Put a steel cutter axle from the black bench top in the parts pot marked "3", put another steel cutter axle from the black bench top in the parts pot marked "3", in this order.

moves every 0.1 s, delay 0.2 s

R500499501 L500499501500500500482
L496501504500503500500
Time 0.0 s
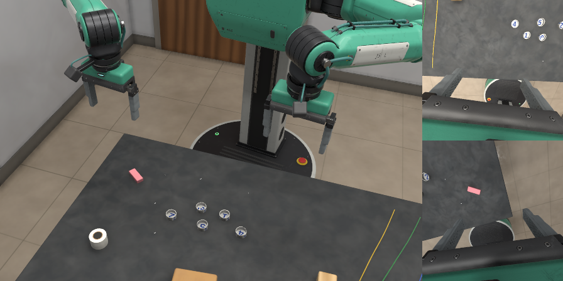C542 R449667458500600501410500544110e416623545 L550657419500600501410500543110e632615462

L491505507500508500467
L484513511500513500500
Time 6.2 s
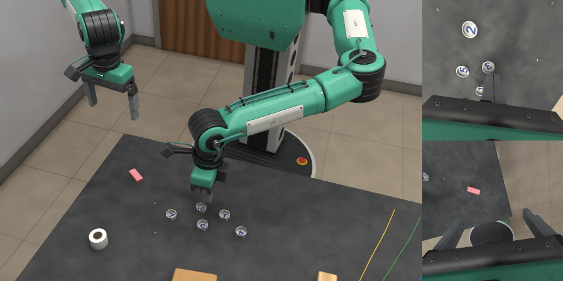C542 R448667458500600501410500544110e416624545 L504704419500600501530499595000e589637457

hold
L501499500
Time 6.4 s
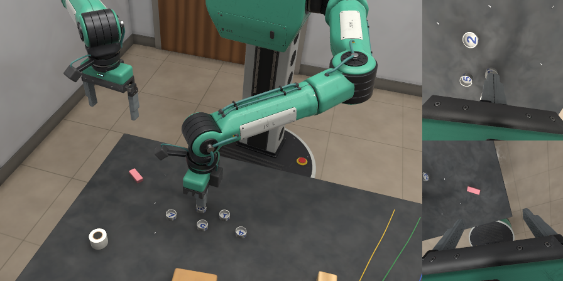C542 R448667458500600501410500544110e416624545 L502706419500600500536500593000e586639457

hold
L501499501500500500518
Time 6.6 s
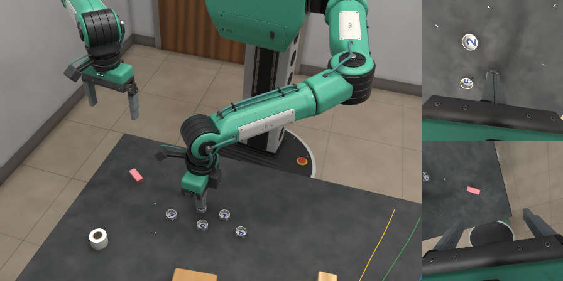C542 R448667458500600501410500544110e416624545 L501707418500600500537500593000e586639457

hold
hold
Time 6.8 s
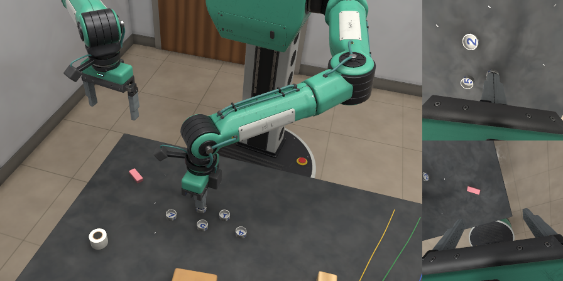C542 R448667458500600501410500544110e416624545 L501707418500600500537500593000e586639457

hold
hold
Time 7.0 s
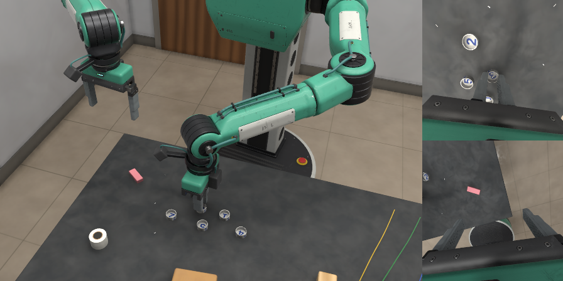C542 R448667458500600501410500544110e416624545 L501707418500600500537500593018e586639457

L500494504500503500500
L500489509500506500500
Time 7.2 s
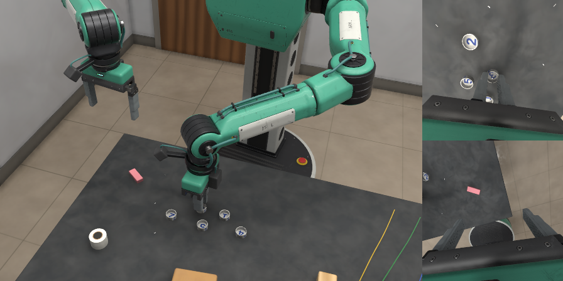C542 R448667458500600501410500544110e416624545 L501707418500600500537500593018e586639457

L500488520500510500500e504491499
L501490530500514500500
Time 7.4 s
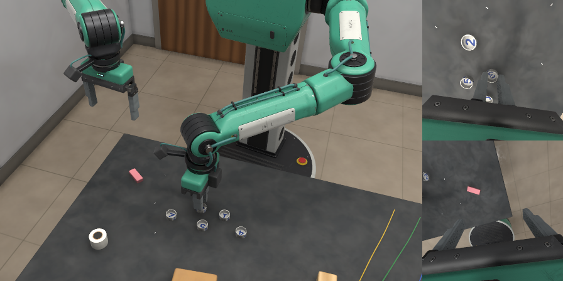C542 R448667458500600501410500544110e416624545 L501706419500600500540500592018e586639457

L501494535500516500500
L500498535500515500500
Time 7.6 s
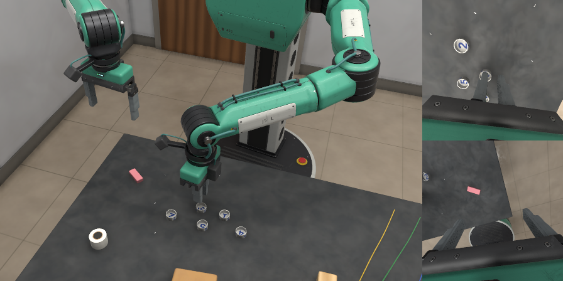C542 R448667458500600501410500544110e416624545 L501703424500600500547500588018e588637457

L500500533500514500500
L500501531500513500500
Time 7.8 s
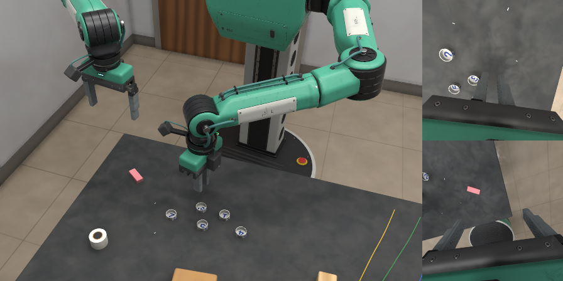C542 R448667458500600501410500544110e416624545 L502703431500600500557500582018e590636456

L500502523501510500500
L500502516501507500500
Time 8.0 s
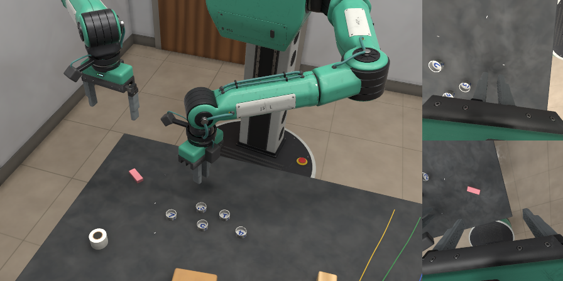C542 R448667458500600501410500544110e416624545 L502703438500600500565501576018e592636456

L500501509
L501500503500501500500
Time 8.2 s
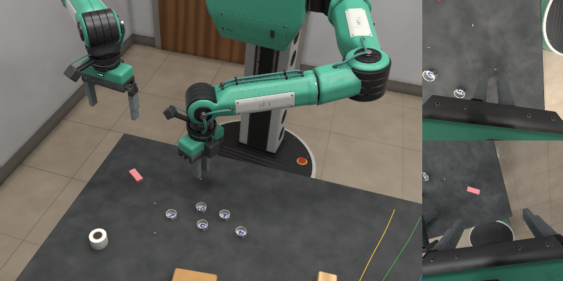C542 R448667458500600501410500544110e416624545 L501703442500600500570500571018e593636456

hold
hold
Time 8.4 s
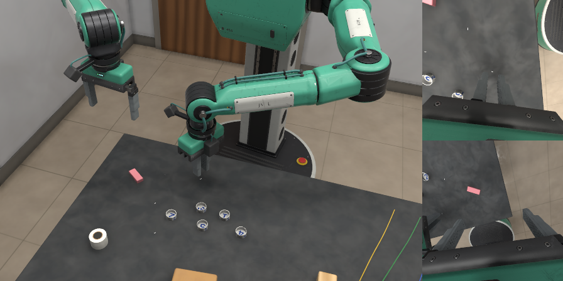C542 R448667458500600501410500544110e416624545 L501704444500600500571500570018e593636456

L500503501
L500507501
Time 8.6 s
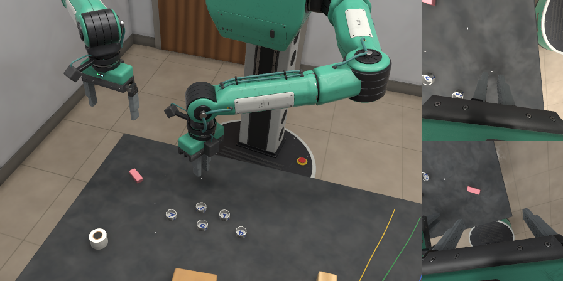C542 R448667458500600501410500544110e416624545 L502704443500600500572500570018e593636456

L501509500
L501508500e494502500
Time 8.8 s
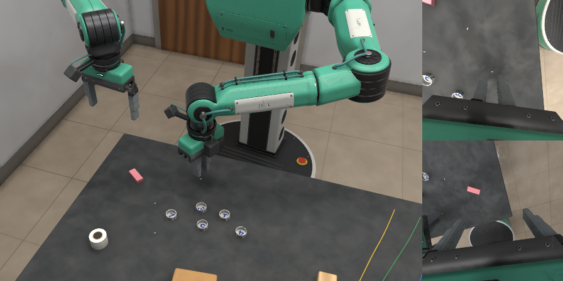C542 R448667458500600501410500544110e416624545 L501705444500600500572500570018e593637456

L501509500500500499500
L500509501
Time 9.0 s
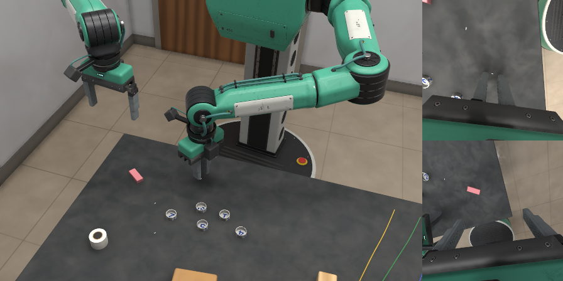C542 R448667458500600501410500544110e416624545 L502707443500600500572500570018e593638456

L500509501
L500507501
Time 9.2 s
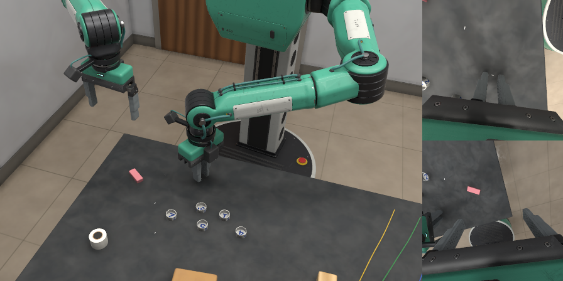C542 R448667458500600501410500544110e416624545 L502709443501600500572499570018e592638456

L501504501
L501505501
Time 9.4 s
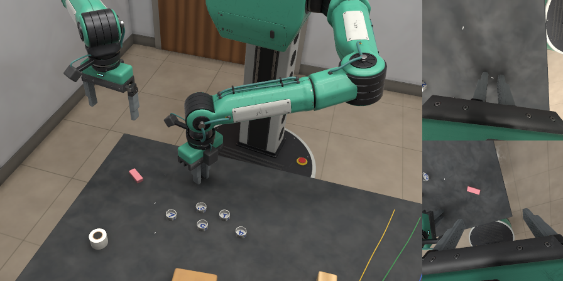C542 R448667458500600501410500544110e416624545 L501711443501600500572499570018e592639456

L501505501500500500500
L501505501500500500482
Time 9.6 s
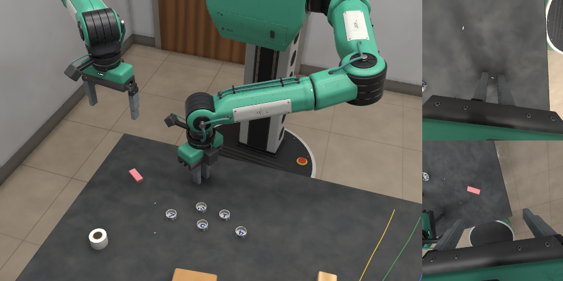C542 R448667458500600501410500544110e416624545 L501711443500600500572500570018e592639456

hold
hold
hold
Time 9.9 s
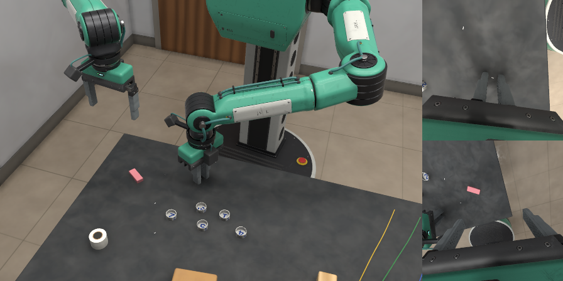C542 R448667458500600501410500544110e416624545 L501711443500600500572500570008e592639456

L501504501
L501500501
L501494501
L501486501
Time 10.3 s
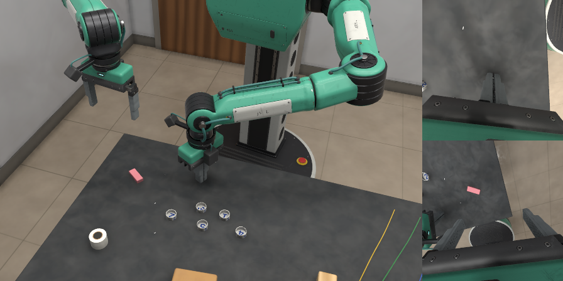C542 R448667458500600501410500544110e416624545 L501711443500600500572500570002e592639456

L501480501
L501481501
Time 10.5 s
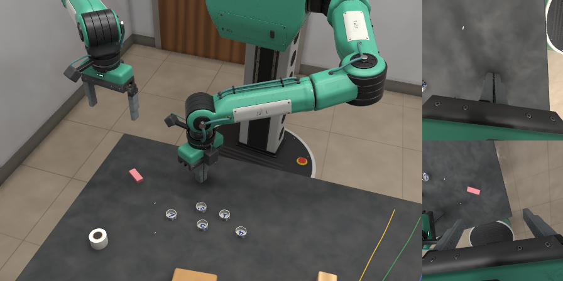C542 R448667458500600501410500544110e416624545 L501710443500600500572499570002e592639456

L501485501
L500491501
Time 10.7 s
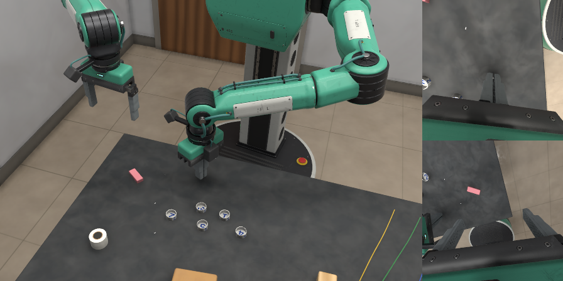C542 R448667458500600501410500544110e416624545 L501706443500600500572500570002e593637456

hold
hold
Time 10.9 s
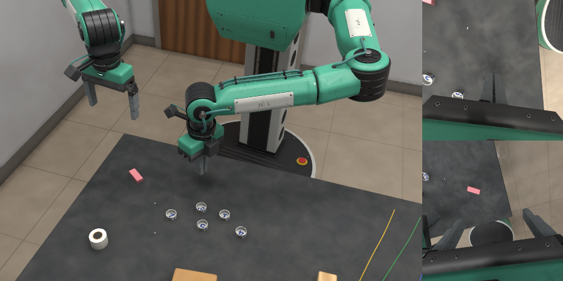C542 R448667458500600501410500544110e416624545 L502703443500600500572500570002e593636456

hold
L501499494500500500508
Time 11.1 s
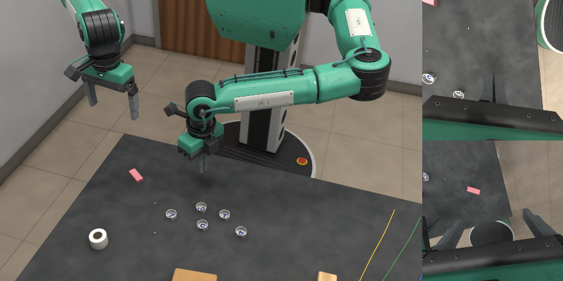C542 R448667458500600501410500544110e416624545 L501702443500600500572500570002e593636456

L501499485
L502499474e494500501
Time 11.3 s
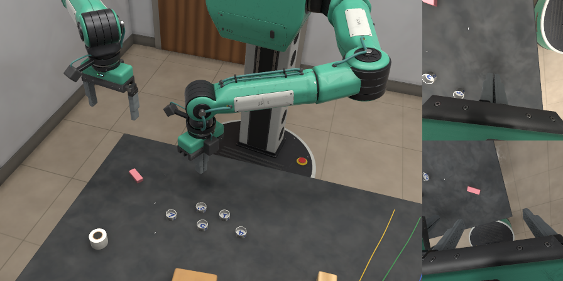C542 R448667458500600501410500544110e416624545 L501702443500600500572500570002e593636456

L502500466499500500508e490500501
L502501463e490502502
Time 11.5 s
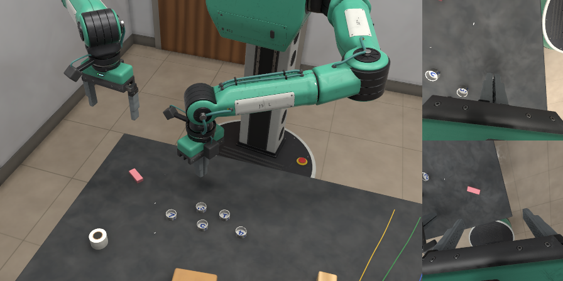C542 R448667458500600501410500544110e416624545 L501702439500600501572499570003e592636456

L502504465e488507502
L501504470e486505502
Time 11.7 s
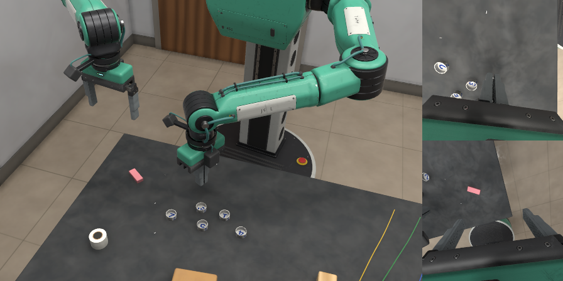C542 R448667458500600501410500544110e416623545 L502703431501600500572499570003e591635456

L501507477
L501506487
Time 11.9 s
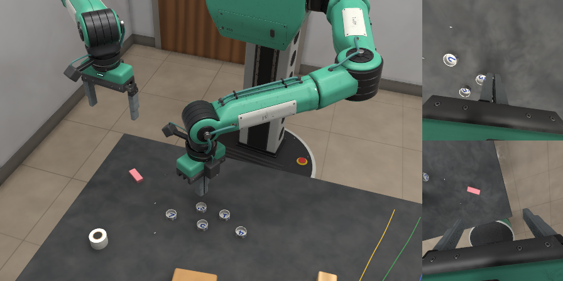C542 R448667458500600501410500544110e416623545 L502704423501600500572499570003e589636457

L501508494
L501505498
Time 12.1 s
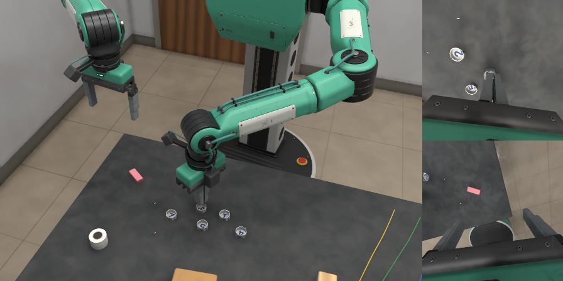C542 R448667458500600501410500544110e416624545 L502705419501600500572499570003e587637457

hold
hold
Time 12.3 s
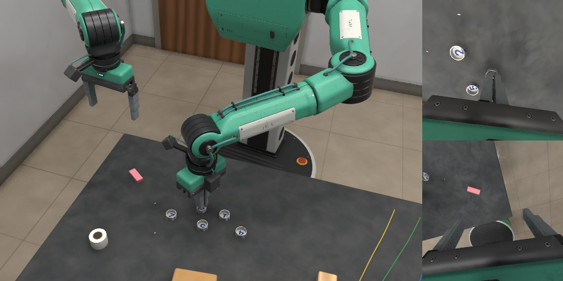C542 R448667458500600501410500544110e416624545 L502707418501600500572500570003e586638457

L501498501500500501515
hold
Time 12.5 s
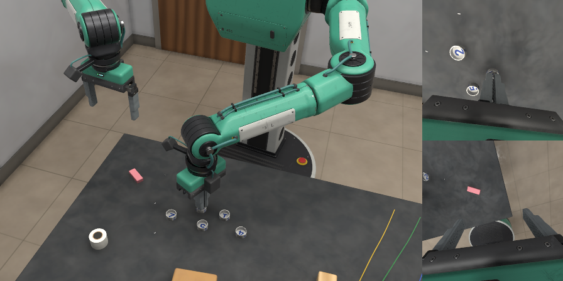C542 R448667458500600501410500544110e416624545 L502707418501600500572500570003e586639457

hold
hold
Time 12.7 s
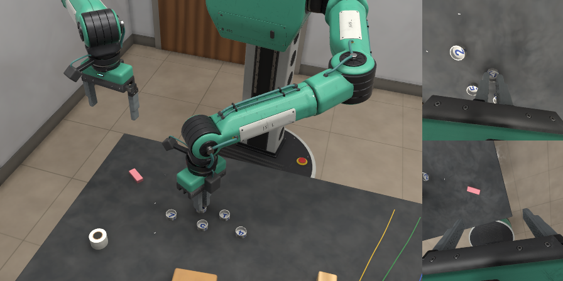C542 R448667458500600501410500544110e416624545 L502707418500600500572500570018e586639457

L500498501
L500494502
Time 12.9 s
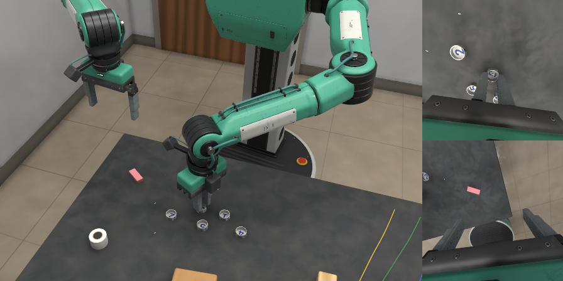C542 R448667458500600501410500544110e416624545 L502707418500600500572500570018e586639457

L499487503500500500511
L496479506
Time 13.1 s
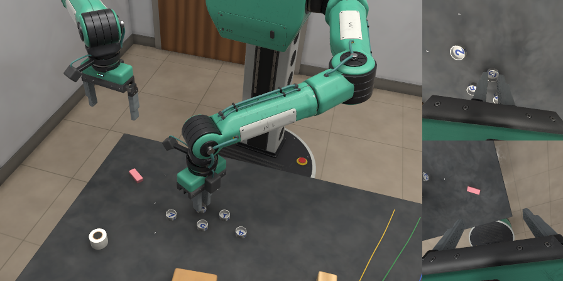C542 R448667458500600501410500544110e416624545 L502707418500600500572500570018e586639457

L492473509500500500520
L489472513
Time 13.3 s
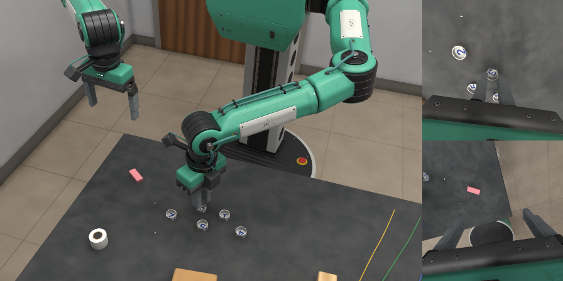C542 R448667458500600501410500544110e416624545 L502704418500600500572500570029e586638457

Re502501497 L487474514500500500510e488486502
L488476514
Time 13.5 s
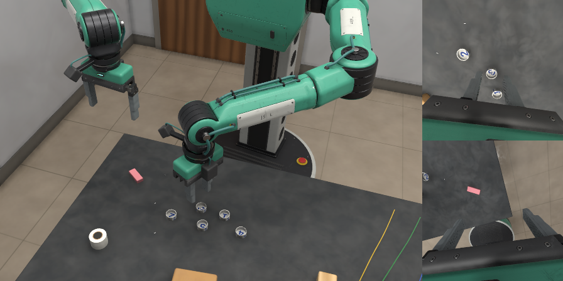C542 R448667458500600501410500544110e416624545 L500698420500600500572500570039e586635457

L490478512500500500511
L494482508
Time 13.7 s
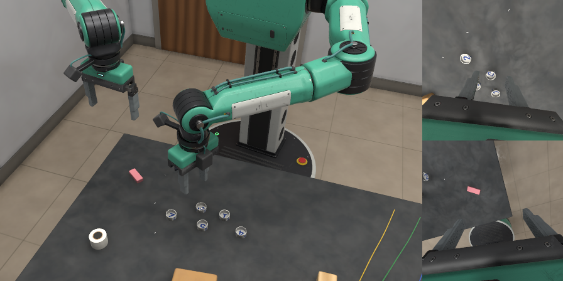C542 R448667458500600501410500544110e416624545 L497693423500600500572500570049e584632457

L497487504
L500492502
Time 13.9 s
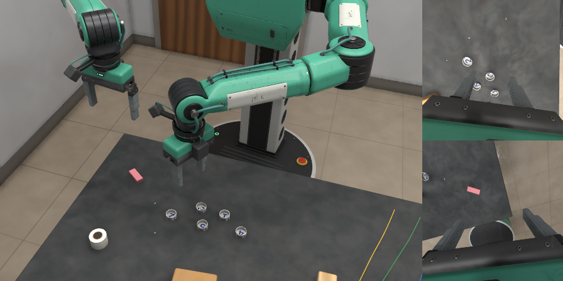C542 R448667458500600501410500544110e416624545 L495688426500600500572500570060e583629458

hold
L501499501
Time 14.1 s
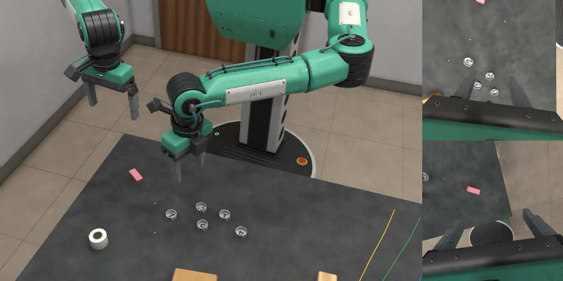C542 R448667458500600501410500544110e416624545 L494686426500600500572500570060e582628458

hold
hold
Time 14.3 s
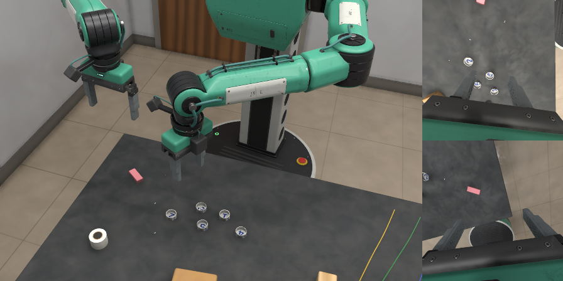C542 R448667458500600501410500544110e416624545 L494686426500600500572500570060e582628458

hold
hold
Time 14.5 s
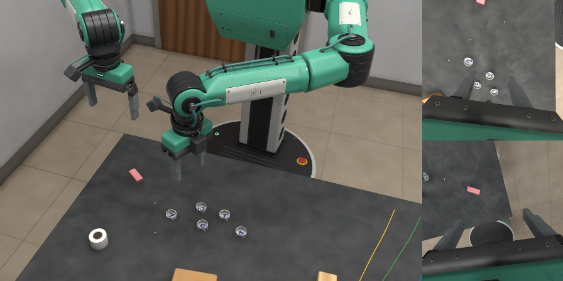C542 R448667458500600501410500544110e416624545 L494686426500600500572500570060e582628458

hold
hold
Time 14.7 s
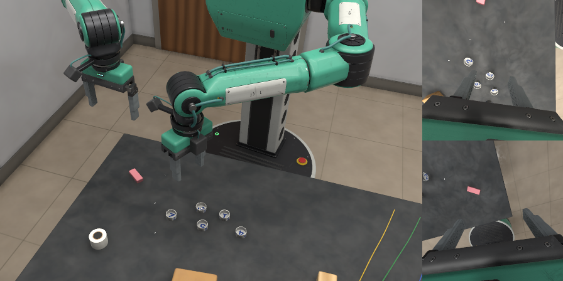C542 R448667458500600501410500544110e416624545 L494686426500600500572500570060e582628458

hold
hold
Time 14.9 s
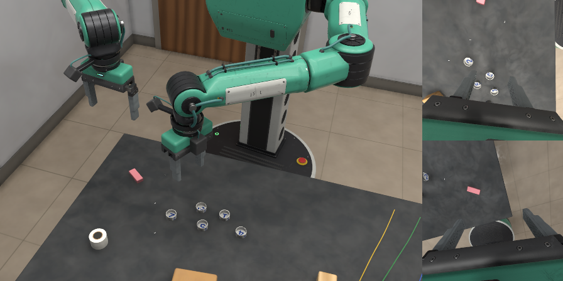C542 R448667458500600501410500544110e416624545 L494686426500600500572500570060e582628458

done
